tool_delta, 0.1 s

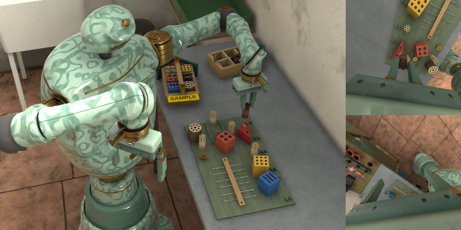R -97 806 711, 0 100 1, -91 -1 41, 110. L 250 1070 1241, 0 100 0, -95 0 -31, 24. Base. Camera 1262, -1 67 74, 100 2 0

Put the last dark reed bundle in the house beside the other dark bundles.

R500500500 L453478497500499488496 B500500500
